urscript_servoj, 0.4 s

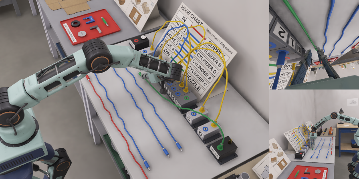R joints 5 64 -3 62 50 72 56, 657 127 43, -4 71 -71, -100 -6 -1, 24. Torso joints 376. Base. Camera 149 -757 1121, 29 58 -76, 90 -44 0
servoj([0.0814, 1.1139, -0.0572, 1.0878, 0.8807, 1.2601, 0.9727])
rq_move(210)
set_torso([0.376])
set_base([0.000, 0.000, 0.0000])

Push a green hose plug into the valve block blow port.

servoj([0.0446, 1.1461, -0.0398, 1.0791, 0.8660, 1.2490, 0.9526])
set_base([0.000, 0.000, 0.0001])
